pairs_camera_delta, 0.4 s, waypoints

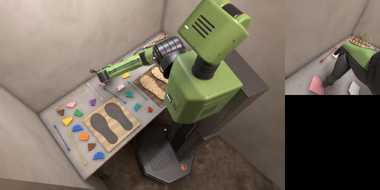R -247 -153 1268, -27 27 93, 45 -82 37, 72, tips 15 -12 123, 15 106 124, 6 44 75, -10 40 66. Base. Camera 1105, 1 -49 -87

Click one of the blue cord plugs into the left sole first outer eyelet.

position x=-6 y=+12 z=+0 rotation rx=-1.2 ry=+1.8 rz=-0.1 grip=-22 thumb thumb_x=+0 thumb_y=+17 thumb_z=-2 index index_x=+0 index_y=-11 index_z=+2 middle middle_x=+0 middle_y=+0 middle_z=+0 ring ring_x=+0 ring_y=+0 ring_z=+0 | base forward=+0 left=+0 turn_left=+0.0
